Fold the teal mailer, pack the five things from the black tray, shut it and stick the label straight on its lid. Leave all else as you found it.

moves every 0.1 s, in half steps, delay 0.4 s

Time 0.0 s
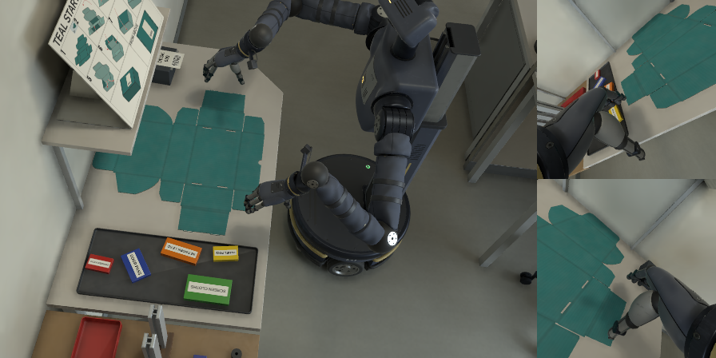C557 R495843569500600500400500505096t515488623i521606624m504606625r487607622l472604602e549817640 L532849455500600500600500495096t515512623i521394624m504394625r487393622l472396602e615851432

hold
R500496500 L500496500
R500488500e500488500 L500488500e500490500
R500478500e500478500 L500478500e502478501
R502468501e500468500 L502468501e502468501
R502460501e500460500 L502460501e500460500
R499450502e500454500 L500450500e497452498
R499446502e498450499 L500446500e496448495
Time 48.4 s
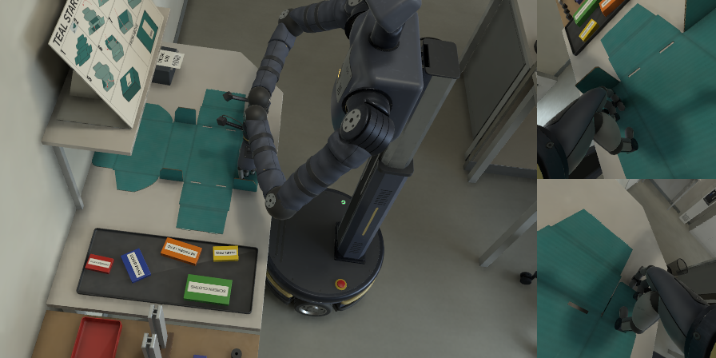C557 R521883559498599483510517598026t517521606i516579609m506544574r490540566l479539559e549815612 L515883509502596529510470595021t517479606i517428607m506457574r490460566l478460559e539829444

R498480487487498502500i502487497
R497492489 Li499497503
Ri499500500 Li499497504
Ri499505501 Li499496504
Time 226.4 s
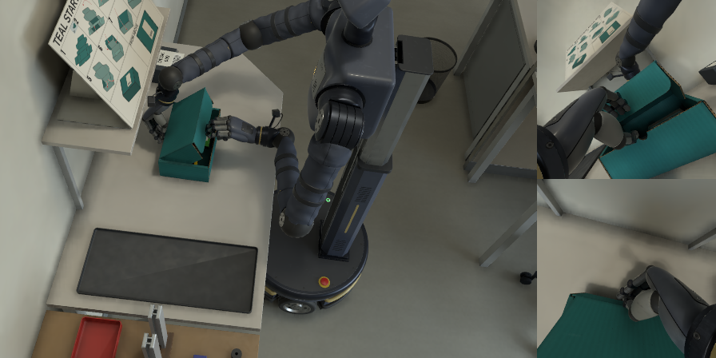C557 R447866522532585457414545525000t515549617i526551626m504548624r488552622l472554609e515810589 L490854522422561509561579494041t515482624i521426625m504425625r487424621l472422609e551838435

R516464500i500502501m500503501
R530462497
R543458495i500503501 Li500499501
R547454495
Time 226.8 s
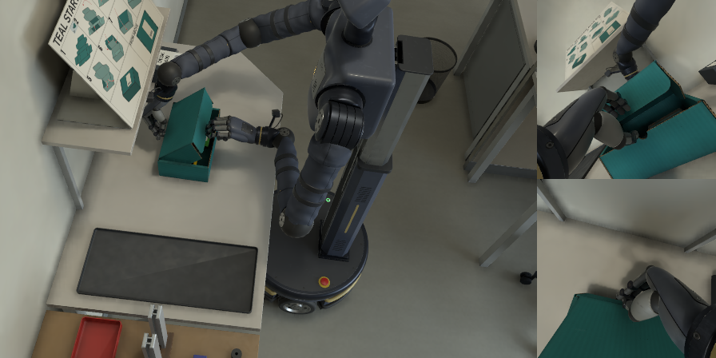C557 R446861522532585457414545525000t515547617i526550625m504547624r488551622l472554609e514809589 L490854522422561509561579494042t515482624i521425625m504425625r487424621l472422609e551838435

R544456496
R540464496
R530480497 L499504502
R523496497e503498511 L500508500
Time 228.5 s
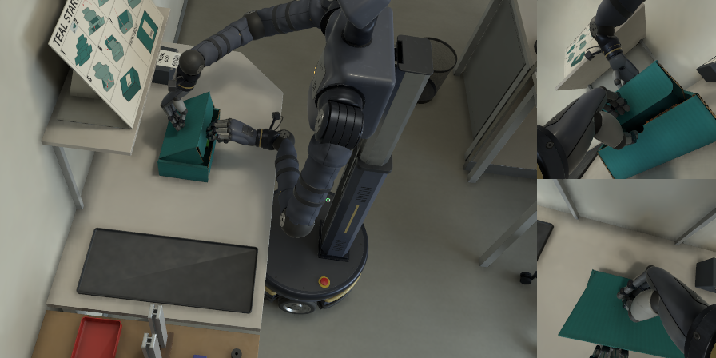C557 R463847521532585457414545525000t515547617i526551626m504547624r488552622l472554609e517809599 L491857521422562509561579493042t515482624i521425625m504425625r487424621l472422609e551838435

R511518497 L503512499
R511518497 L503512499
R510518499t494495502i499499500 L503510499
R508516498 L502506501
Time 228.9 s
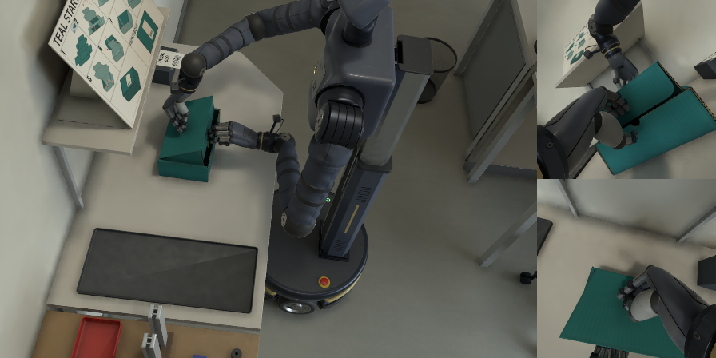C557 R464849521532585457414545525000t515547617i526551626m504547624r488552622l472554609e519810599 L492861521422562509561579493042t515482624i521425625m504425625r487424621l472422609e552838436

L500502500
Li500496500
Li500497500
R505508499 Lm499498501
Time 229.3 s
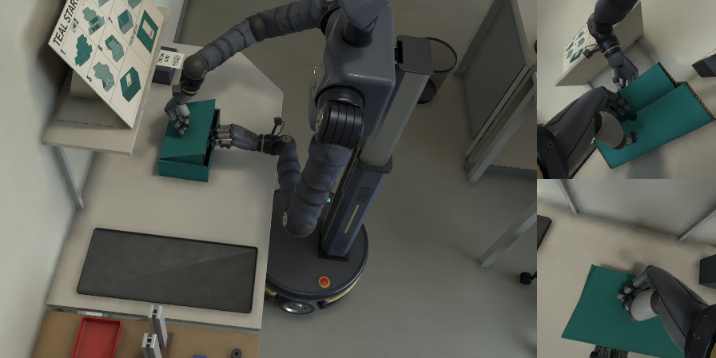C557 R465851521532585457414545525000t515547617i525551626m504547624r488550621l472554609e520811600 L493864521422562509561579493042t515482624i521424626m504426625r487424621l472422609e553838436

Lm499497501
hold
L497498501
Rt494494502i500499500 L507496500i500497500
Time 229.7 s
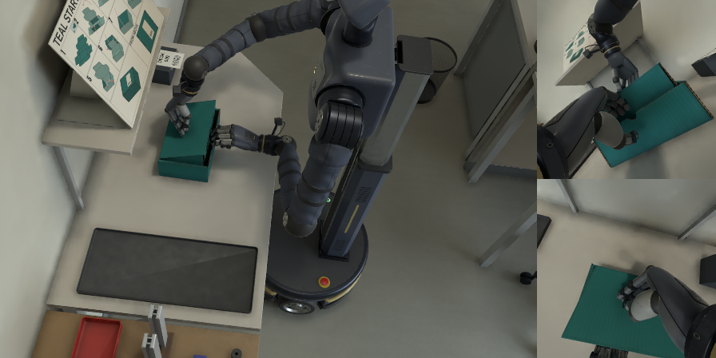C557 R466851521532585457414545525000t515547618i525551626m504547624r488550621l472554609e520811600 L493864521422562509561579493042t515482624i521424625m504426625r487424621l472422609e554839436

R505508499 L520492498m500497501
R508512498 L535486495
R508516498 L544478493i500498501m501500500
R507518497 L540460487i500502500m500501499e514496480
R505520499 L526448480i500503500e505492475
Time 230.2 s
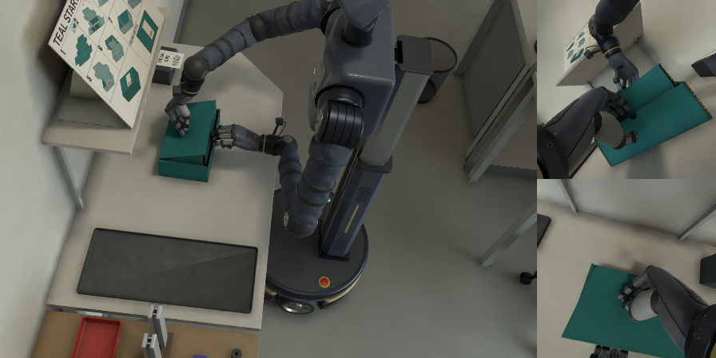C557 R466852521532585457414545525000t515547618i525551626m504547624r488550621l472554609e520811600 L495863521422562509561579494043t515482624i521424625m503424626r487424621l472422609e554839436

R505522499 L511466486i500503499e501494482
R504522498 L503488495m500501500
R503520499 Li500501500
R503516499
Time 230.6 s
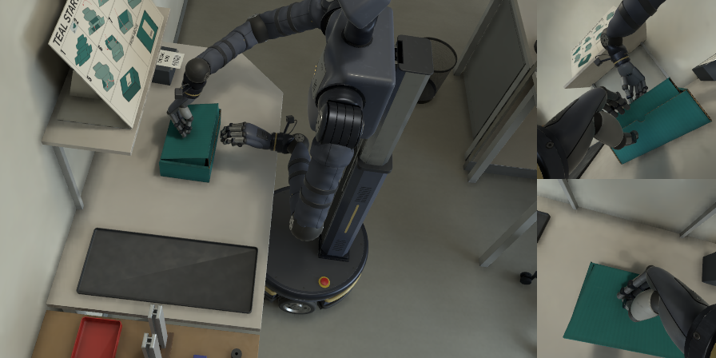C557 R467854520532585457414545525000t515547618i525551626m504547624r488548620l472554609e521813600 L503856519422562509561579494044t515482624i521422626m504424626r487424621l472422609e558838433

R501516498
R500514500
R500510500
hold
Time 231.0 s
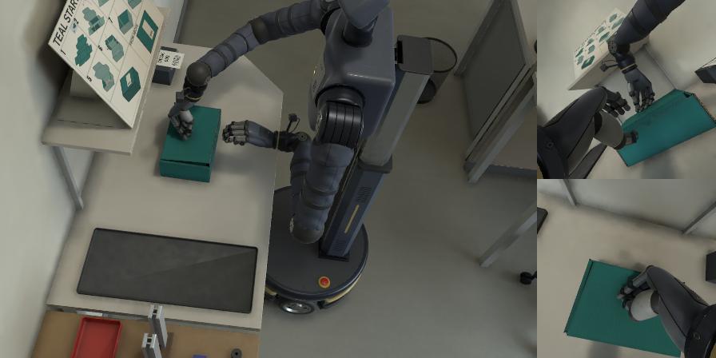C557 R468858520532585457414545525000t515547618i525551626m504547624r488548620l472554609e522814600 L504854518422562509561579493042t515482624i521425625m504425625r487424621l472422609e558837431

hold
hold
Ri499498500
R503492511i499500500m500504501r499505502l500502501 Lt500495500i500505500m500505500r500505500l500506500
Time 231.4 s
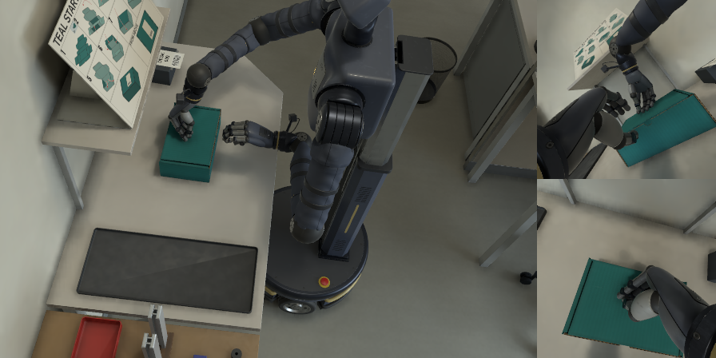C557 R468859520532585457414545525000t515547618i525551626m504547624r488547620l472554609e523815600 L504854518422562509561579494042t515482624i521425625m504425625r487424621l472422609e558837431

R507468532t494485503i500506501m500509501r499508501l499508501
R506456557500498504500t494477503i501514502m499522503r499516501l499511501 Li500505500m500505500r500505500
R509464575504498509500t494475503i500518502m500518502r500513500l500511500 Lt500497500m500501500
R514476585507498511500t499486502i500514501m500513500l500508500e533478573 Lt500490498i500505499m500503499
R515484588506498513500t502495502i499507499r500508500l501507499e539476575 Lt500498500i500502500m500501500
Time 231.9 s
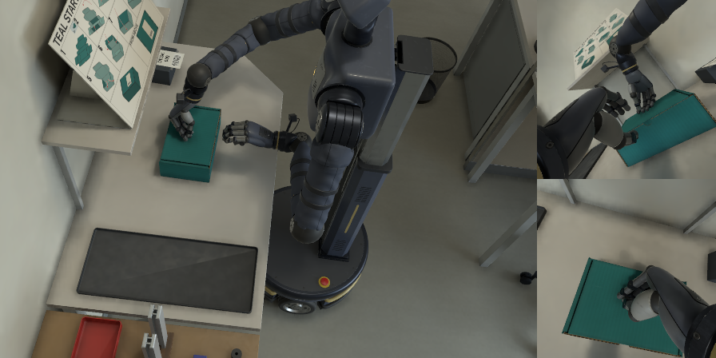C557 R468858521532585457414545525000t515547618i525551626m504547624r488550621l472555609e523814600 L504854518422562509561579494040t515481624i521426626m504426625r487425621l472423609e558838431

R512488589506498513500i499507498 L491496492497504493500t500501500i500499500
R514488590508498514500t503501501i499506498r500504500 L476486479495512481500
R514488590508498514500i499505499 L465478470494518471500m500499500
R512488589506500513500t502501501i499501499 L461474468492518470500
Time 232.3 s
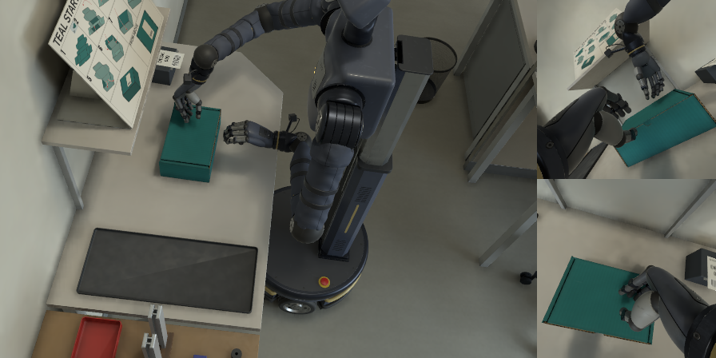C557 R470851536527587460412539525027t509523621i524563629m504567626r488564621l472567610e528811614 L504854518422562509561579494029t515475624i521431625m504430625r487430621l472428609e558837431

R514488590507500511500i499500499 L463476469492518470500
R514488590508498514500t501501501 L461478472492520470500e446452447
R511492588513498524500t501501501i499500500 L460480474491522472500
R505496582523496539500 L459484476488522474500
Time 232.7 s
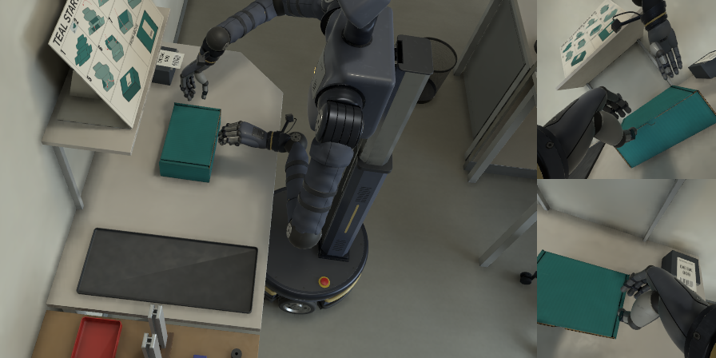C557 R473848557518592465408528526032t512523623i523570627m504569625r487570622l473572609e539805629 L499851514431571512570570486029t515475624i521431625m504431625r487430621l472428609e554834423

R503500576529496550500t501500500 L458490480487524476500
R503502576531496553500t501500501 L456492483487526476500
R500506574531496553500t501500500e564476522 L455496485484526476500
R497512568528496554500e559494510 L456498488484524479500
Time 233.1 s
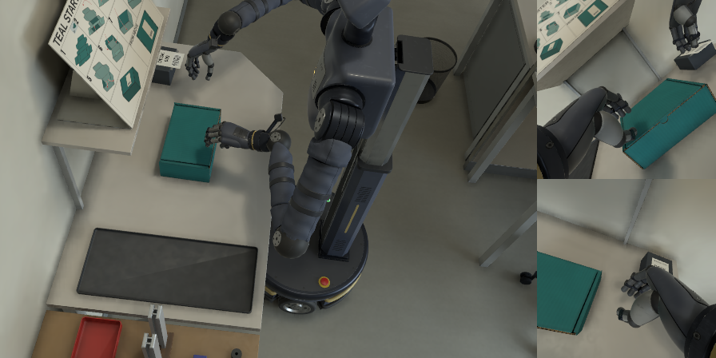C557 R475846577505596472405513527031t513524624i522569626m504569625r487570621l473572609e554797641 L491847508451586516580552470030t515476624i521430625m504430625r487430621l472428609e543823412

R491522558527496553500e560528494 L458498489485524482500
R487532546522498550500e555560474 L462500489487524483500
R483542536517500550500 L462500489487522483500
R477550526513500545500 L459500490485522482500
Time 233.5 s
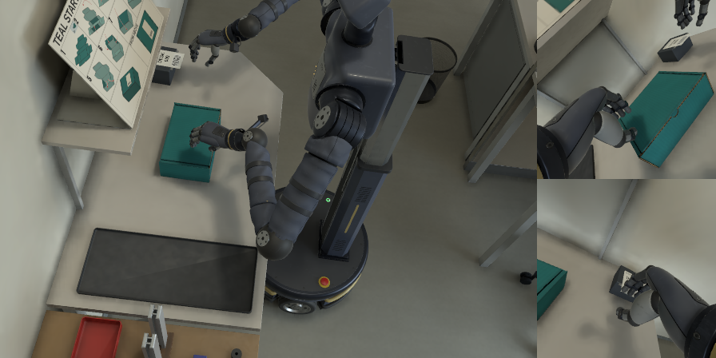C557 R474846594468595494407470522031t514524625i521569626m504569625r487570621l473572609e569791648 L483846504470594513580533450030t515476624i521430625m504430625r487430621l472428609e531811405

R473558514509502540500 L457498491483526481500
R472562509505502538500 L455500490483526481500
R473558503504500537500 L453500489484526479500
R482534499504500525500 L455500490484526479500
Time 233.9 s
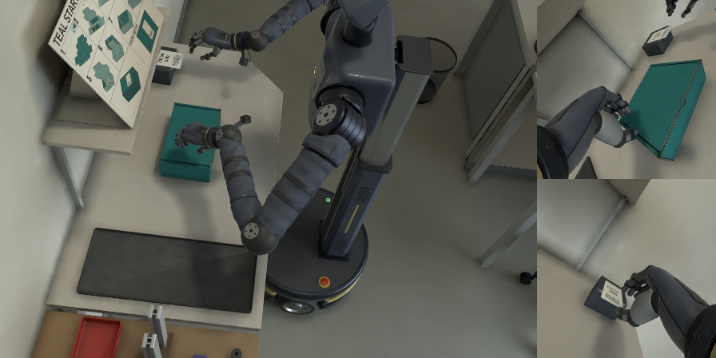C557 R470851606435576508425435511030t515524624i521569626m504569625r487570621l473572609e580801644 L474846501484599506573516434030t515476624i521430625m504430625r487430621l472428609e521800404

R495512497 L458498492485526482500
L475498495491518488500
hold
hold
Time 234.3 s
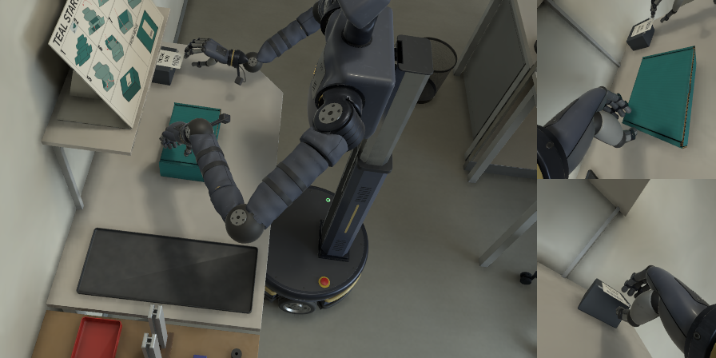C557 R464863608416554512447416508030t515524624i521569626m504569625r487570621l473572609e579818631 L465846498499600495560497420030t515476624i521430625m504430625r487430621l472428609e511792407

hold
hold
hold
hold
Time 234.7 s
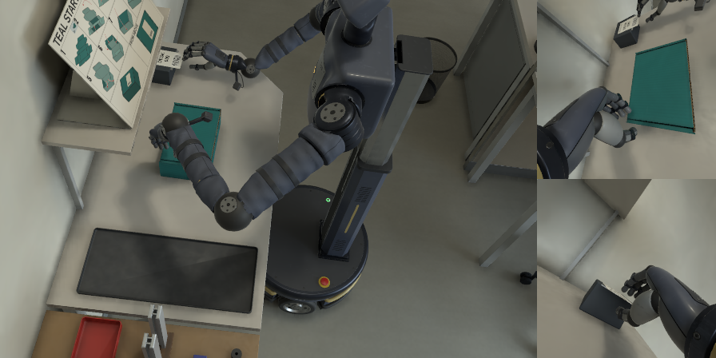C557 R463865608414550512451413507030t515524624i521569626m504569625r487570621l473572609e578820629 L459846497507599488548486413030t515476624i521430625m504430625r487430621l472428609e505789412

L500500500
hold
hold
R483500501t500503500i500495499m500496500r500497500l500496500
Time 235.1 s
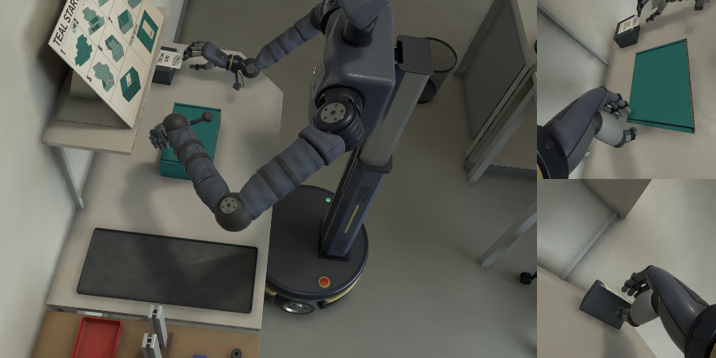C557 R463864608414550512451413507030t515524624i521569626m504569625r487570621l473572609e578820629 L459846497507599488548486413030t515476624i521430625m504430625r487430621l472428609e506789412

R465500505t500505500m500495500r500495500l500495500 L500500500
R460500504
R463500504t501503500m500499500
R477498503t501509498i499495499m500498499
Rt500502499i499500500 L500500500
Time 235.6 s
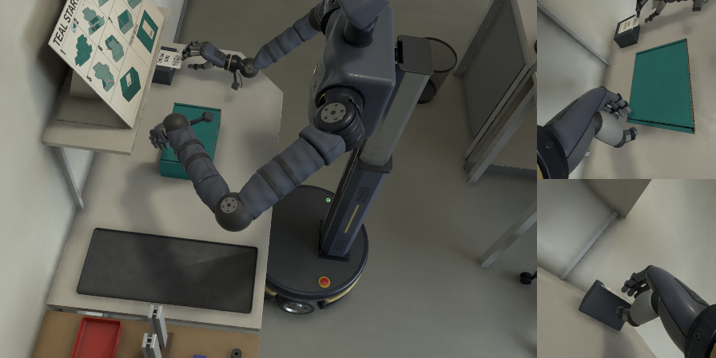C557 R461864608414550512451413507027t515525624i521567625m504567626r488568621l473570609e577820629 L459846497507599488548486413030t515476624i521430625m504430625r487430621l472428609e506789412

Rt500506498i500498499m500497499
Rt500496501i500502501m500501500
Rt500499502i501498501m500497501r500496500l500496500
Rt500500502i500498501m500497501r500495500l500495500
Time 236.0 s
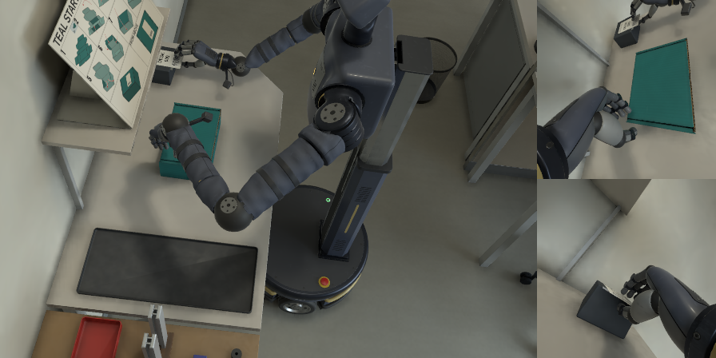C557 R454864609414550512450413507016t515532623i521562625m504564625r488565621l473567609e572822627 L459846497507599488548486413030t515476624i521430625m504430625r487430621l472428609e506789412

Rt500503500i500495500m500496500r500495500
Rt500506500i500495500m500495500r500495500l500495500
Rt500505500i500495500m500495500r500495500l500495500
Rt500504500i500495500m500495500r500495500
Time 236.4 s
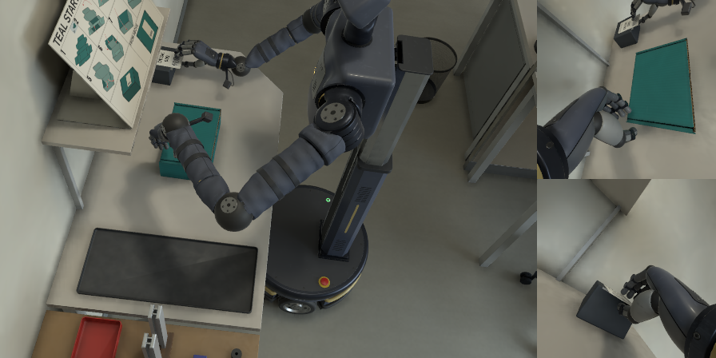C557 R454864609414550512451413507016t515531624i521562625m504562625r487563622l473565609e572822627 L459846497507599488548486413030t515476624i521430625m504430625r487430621l472428609e506789412

Rt500505500i500494500m500495500r500495500l500495500
Rt500505500i500494500m500495500r500495500l500495500
Rt500502499i500498499m500499499r500494500l500494500
Rt500507497i500497498m500499498
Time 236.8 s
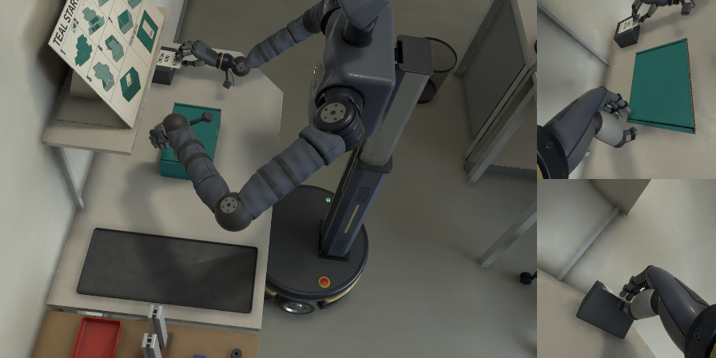C557 R454864609414550512451413507005t515537625i521556626m504556626r487557622l473559609e572822627 L459846497507599488548486413030t515476624i521430625m504430625r487430621l472428609e506789412

Rt501509496i499496497m500498498r500498499
Rt501510496r500498499l500499500
Rt501509497
Rt501507498r501498499
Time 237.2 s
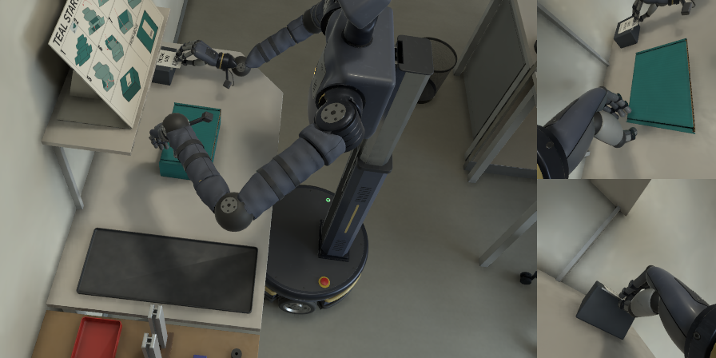C557 R454864609414550512451413507001t515538625i521553626m504554626r487551622l472553609e572822627 L459846497507599488548486413030t515476624i521430625m504430625r487430621l472428609e506789412

hold
R502500501
R507480500
R515458498
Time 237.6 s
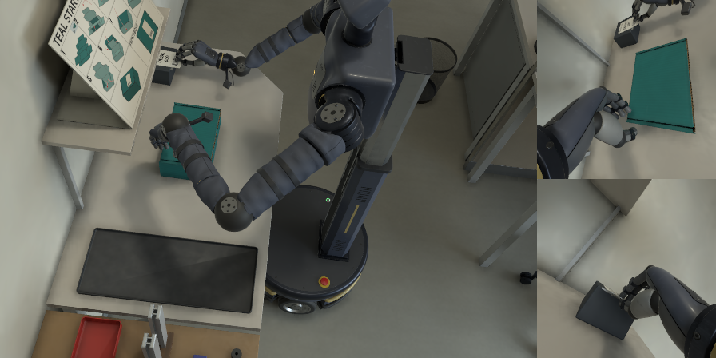C557 R454864609414550513451413507000t515540624i520553625m504553625r487551622l473551609e572822627 L459846497507599488548486413030t515476624i521430625m504430625r487430621l472428609e506789412

R528438496
R534424494
R535420484500498500500i500496499m500497499l500499500e530460536
R534426467e522466529
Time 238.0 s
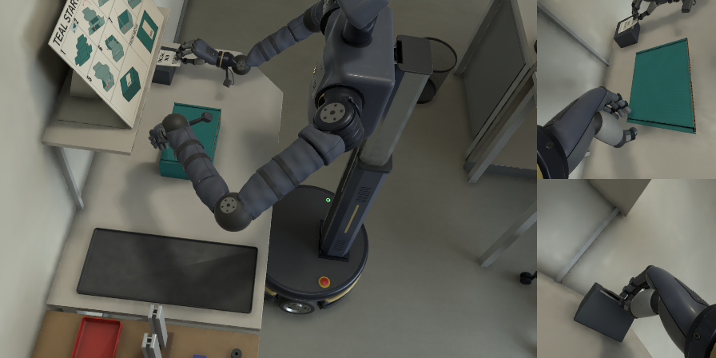C557 R455861609414550512450413507000t516541624i520553625m504553625r488550621l473551609e573821628 L459846497507599488548486413030t515476624i521430625m504430625r487430621l472428609e506789412

R527444439e513494505
R521464414e502522480
R516476403499498502500
R513482400
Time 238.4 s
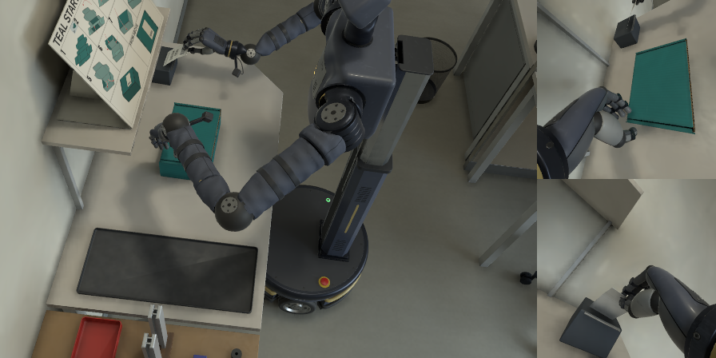C557 R462845606414550512450414507000t516541624i521553625m504553625r488549621l473551609e580814635 L459846497507599488548486413030t515476624i521430625m504430625r487430621l472428609e506789412

R511488399
R512490398502498501500
R514492399e484546441
R514494399499498502500e483544439
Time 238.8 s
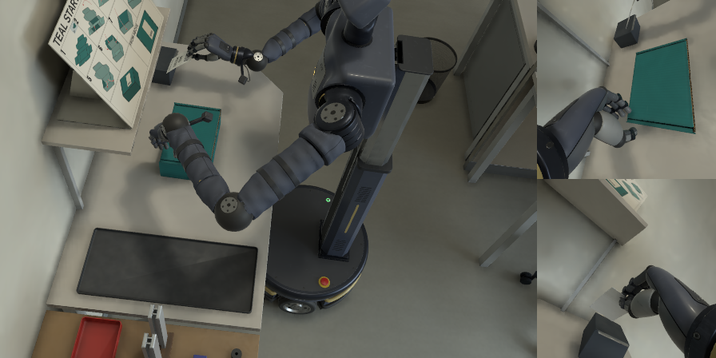C557 R467837588414550511450413507000t516541624i521553625m504552625r488549621l473550609e581817632 L459846497507599488548486413030t515476624i521430625m504430625r487430621l472428609e506789412

R512498398t499505498i500495498e485544431
R512502398500498500500e487540425
R514502399e488536423
R514506401500498500500e489532424
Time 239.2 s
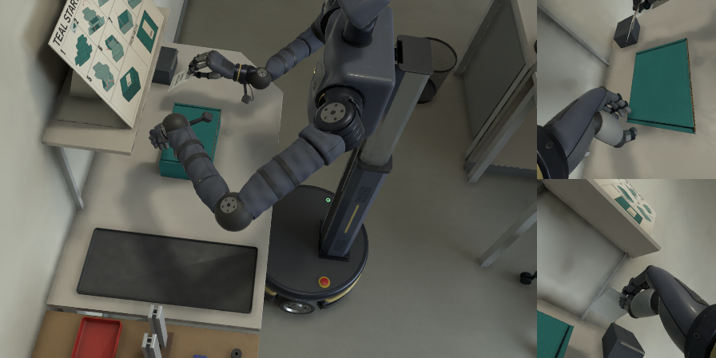C557 R470835565414550511451413506000t516541624i521553625m504552625r488549621l473550609e579828620 L459846497507599488548486413030t515476624i521430625m504430625r487430621l472428609e506789412

R515518411e493524433
R517530429500498500500
R517544459
R520554486
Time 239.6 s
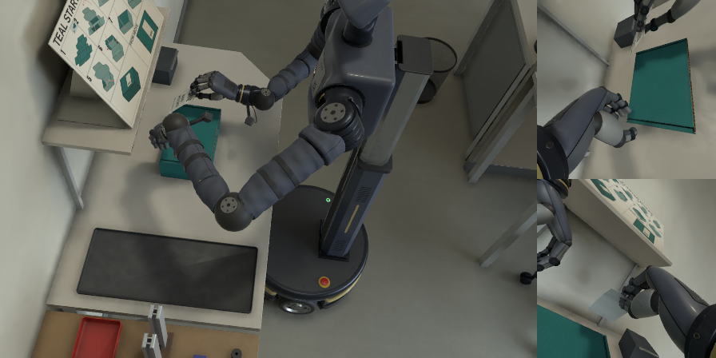C557 R472836543414549510451413505000t515541624i521552625m504552625r488549621l473550609e576837603 L459846497507599488548486413030t515476624i521430625m504430625r487430621l472428609e506789412

R523556497i500497499m501497498
R524552498
R524548498
R524542498
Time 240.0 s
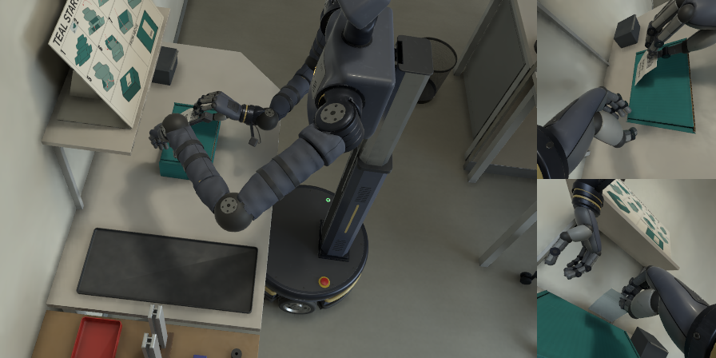C557 R476843530413549510451413505000t515541624i521552625m504552625r488549621l473550609e575841592 L459846497507599488548486413030t515476624i521430625m504430625r487430621l472428609e506789412

R517524499
hold
R500500500
hold
